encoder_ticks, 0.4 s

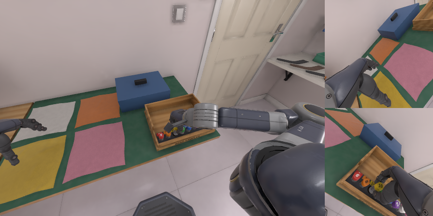R joints 67 83 -92 135 50 -78 66, 385 -183 92, 0 0 -100, 100 8 0, 18, tips 15 29 124, 24 62 126, 6 63 125, -10 41 60, -21 40 54. L joints 83 74 -57 111 83 -89 4, 420 339 193, 0 -1 -100, -96 29 0, 96, tips 15 12 123, 21 -106 124, 4 -106 125, -13 -107 122, -28 -104 102. Torso joints 454. Base. Camera 109 -24 556, 66 -21 -72, -31 -95 0
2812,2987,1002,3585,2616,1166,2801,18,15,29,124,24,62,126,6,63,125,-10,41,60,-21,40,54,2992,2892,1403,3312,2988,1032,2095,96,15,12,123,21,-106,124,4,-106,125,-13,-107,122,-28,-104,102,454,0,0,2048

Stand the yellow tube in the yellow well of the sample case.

2837,2971,994,3587,2606,1192,2791,3,16,34,123,23,61,124,6,60,124,-10,41,59,-21,40,54,2992,2891,1403,3312,2988,1032,2095,96,15,12,123,21,-106,124,4,-106,125,-13,-107,122,-28,-104,102,454,0,0,2048
